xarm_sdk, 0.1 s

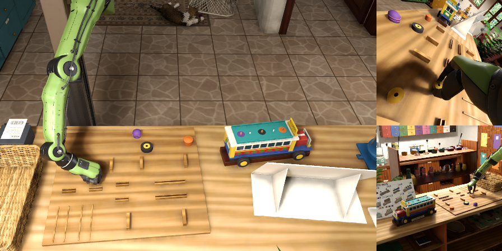R -22 -657 28, 0 1 -100, 99 -16 0, 10, tips 15 30 124, 15 64 126, 6 44 68, -10 40 60. Base. Camera 140 -1504 1172, 16 68 -72, 98 -19 4
arm.set_servo_cartesian([-21.9, -656.7, 28.5, -179.8, -0.4, 80.7])
arm.set_gripper_position(84)
arm.move_thumb(15.2, 29.6, 124.2)
arm.move_index(15.0, 64.0, 125.5)
arm.move_middle(6.0, 44.1, 67.7)
arm.move_ring(-9.9, 40.2, 59.8)
base.move(0.0, 0.0, 0.0)

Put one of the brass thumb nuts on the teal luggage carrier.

arm.set_servo_cartesian([-22.0, -657.0, 31.2, -179.8, -0.2, 80.6])
arm.set_gripper_position(0)
arm.move_thumb(16.4, 41.4, 121.2)
arm.move_index(16.6, 52.5, 122.4)
arm.move_middle(6.0, 44.1, 64.7)
arm.move_ring(-9.9, 41.2, 56.8)
